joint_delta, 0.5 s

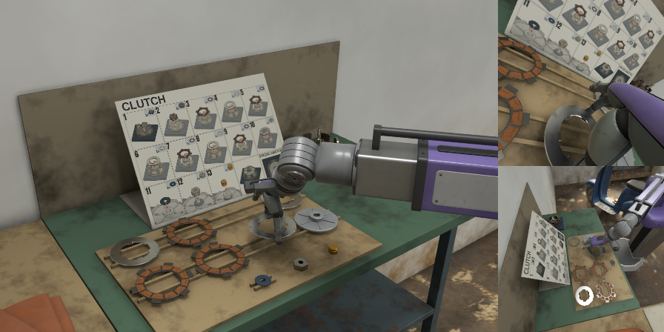R joints -45 88 76 -34 -70 65, 556 386 63, 2 -1 -100, 97 -23 2, 93, tips 15 -14 120, 25 130 103, 5 95 124, -15 125 109, -32 110 93. Torso joints 638. Base. Camera -258 863 656, 80 -42 -44, -46 -89 1

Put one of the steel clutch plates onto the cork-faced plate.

R561521494522512437500t499508502i500500500m500488500r500500500l500500500
